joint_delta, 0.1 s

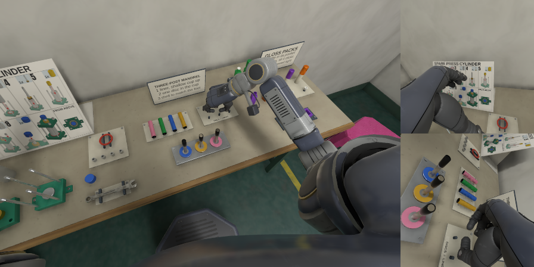R joints 54 45 -63 96 66 -84 -58, 486 -183 109, 20 -9 -98, 21 98 -5, 6, tips 18 32 106, 18 62 108, 6 43 74, -10 40 66, -21 39 59. L joints 91 81 -32 133 80 -99 74, 365 322 407, 45 -25 -86, -76 -61 -22, 96, tips 15 12 123, 21 -106 124, 4 -106 125, -13 -107 122, -28 -104 102. Torso joints 590. Base. Head -14 59. Camera 98 -17 636, 50 -13 -86, -25 -97 0

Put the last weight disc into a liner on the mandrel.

R453557528328594474349499t500499501i500499500m500500499r500500500l500500500 B500500500 E501500
